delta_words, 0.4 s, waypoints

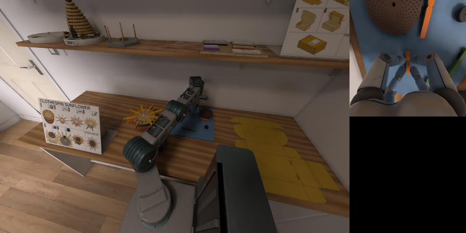R 134 625 700, 1 100 -1, -77 0 -63, 22, tips 0 -20 157, 21 0 157, 0 21 157, -21 0 157. Base. Head -78 44. Camera 675, 0 69 72, 100 0 0

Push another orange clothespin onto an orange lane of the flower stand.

R down 13 ccw 1 open 1t500500500i500500500m500500500r499500500 B500500500 E500500
